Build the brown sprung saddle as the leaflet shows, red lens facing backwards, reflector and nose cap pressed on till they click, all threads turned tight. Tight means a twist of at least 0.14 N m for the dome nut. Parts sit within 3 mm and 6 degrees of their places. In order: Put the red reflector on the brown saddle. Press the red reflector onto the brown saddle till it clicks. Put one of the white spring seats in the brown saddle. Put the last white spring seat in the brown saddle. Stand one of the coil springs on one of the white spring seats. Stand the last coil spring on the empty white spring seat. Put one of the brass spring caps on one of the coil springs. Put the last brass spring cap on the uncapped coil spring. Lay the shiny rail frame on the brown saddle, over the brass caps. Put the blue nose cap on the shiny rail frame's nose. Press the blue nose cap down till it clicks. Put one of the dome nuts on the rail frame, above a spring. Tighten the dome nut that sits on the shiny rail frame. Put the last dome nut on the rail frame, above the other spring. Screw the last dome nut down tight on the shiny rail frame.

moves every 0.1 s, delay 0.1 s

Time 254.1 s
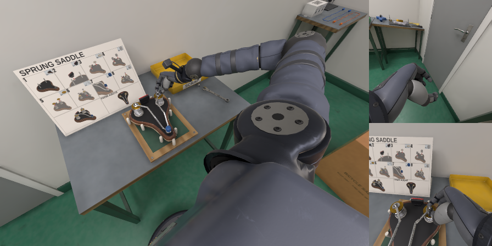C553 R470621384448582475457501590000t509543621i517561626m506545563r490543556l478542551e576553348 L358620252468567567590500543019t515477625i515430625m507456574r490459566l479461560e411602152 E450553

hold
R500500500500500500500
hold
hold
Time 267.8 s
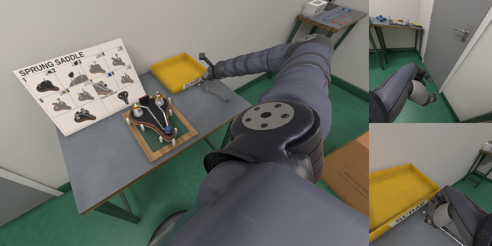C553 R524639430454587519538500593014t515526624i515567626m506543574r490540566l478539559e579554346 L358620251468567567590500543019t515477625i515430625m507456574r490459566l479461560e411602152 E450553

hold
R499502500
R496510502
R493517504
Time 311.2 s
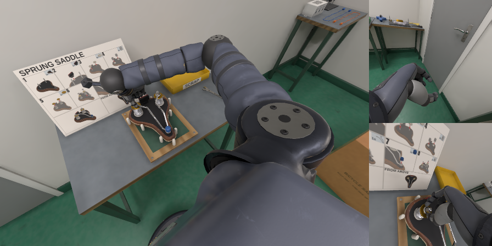C554 R446621368500600500505500600001t504535624i528558626m507544571r490540563l478541557e523561360 L358620251468567567590500543019t515477625i515430625m507456574r490459566l479461560e411602152 E450553

Rt509511498i494489497
Rt511507499i496493498
hold
Ri497494498
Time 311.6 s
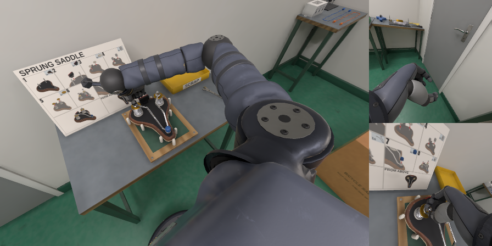C553 R446621368500600500505500600000t507538624i524553625m507544571r490540563l478541557e523561360 L358620252468567567590500543019t515477625i515430625m507456574r490459566l479461560e411602152 E450553

Rt509508498i496494497
Rt509509498
Rt510509497i497492496
Rt510510496i497491496
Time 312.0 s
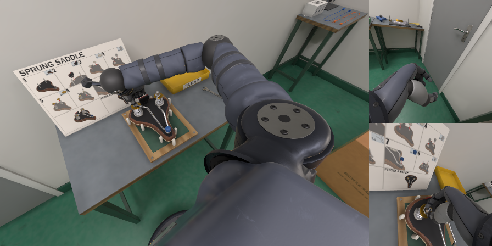C554 R446621368500600500505500600000t509536625i521556626m507544571r490540563l478541557e523561360 L358620251468567567590500543019t515477625i515430625m507456574r490459566l479461560e411602152 E450553

hold
Rt508511496i498490496
Rt504500500i498501500
Rt502497500i498503500
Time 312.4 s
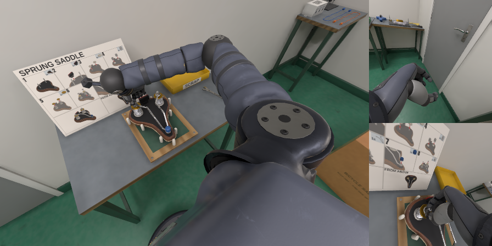C554 R446621368500600500505500600001t514535624i517558626m507544571r490540563l478541557e523561360 L358620251468567567590500543019t515477625i515430625m507456574r490459566l479461560e411602152 E450553

Rt502495500i499504500
Rt499496500i502503500
Rt494499500i506501500
Rt489503500i510498500
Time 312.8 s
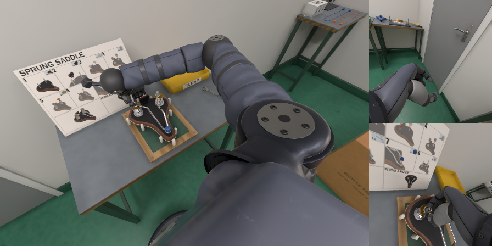C554 R446621368500600500505500600007t515530624i517562626m507544571r490540563l478541557e523561360 L358620251468567567590500543019t515477625i515430625m507456574r490459566l479461560e411602152 E450553

Rt488506500i510495500
Rt493507499i506494499
Rt501508499i500492499
Rt507510498i495489497
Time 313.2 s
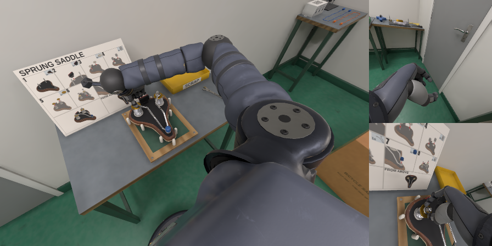C554 R446621368500600500505500600000t503537624i528557625m507544571r490540563l478541557e523561360 L358620251468567567590500543019t515477625i515430625m507456574r490459566l479461560e411602152 E450553

Rt509510498i494489497
Rt510506499i496494498
Rt510506499
Ri497494498
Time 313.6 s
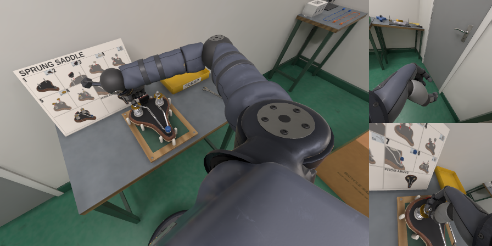C553 R446621368500600500505500600000t506538624i523553625m507544571r490540563l478541557e523561360 L358620251468567567590500543019t515477625i515430625m507456574r490459566l479461560e411602152 E450553

Rt510508498i497494497
Rt510509497i496493496
Rt510510496
Rt510510496i497491496
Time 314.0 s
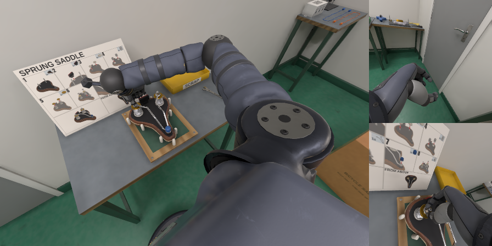C554 R446621368500600500505500600000t510536624i520557626m507544571r490540563l478541557e523561360 L358620251468567567590500543019t515477625i515430625m507456574r490459566l479461560e411602152 E450553

hold
hold
Rt503499500i499502500
Rt502496500i499505500
